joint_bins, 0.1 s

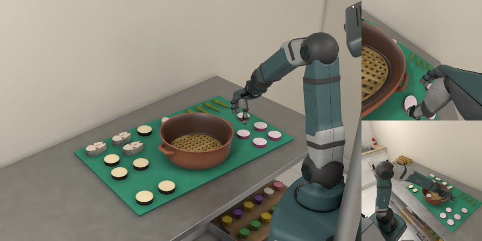R joints 40 10 123 10 1, 452 -304 113, 0 1 -100, 77 -64 0, 66, tips 15 6 124, 21 87 125, 5 87 125. Torso joints 586. Base. Camera -178 1218 1080, 43 -74 -52, -86 -50 0

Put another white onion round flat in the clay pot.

130 136 129 118 127 175 128 128 128 128 128 128 128 128 128 128 128 128 128
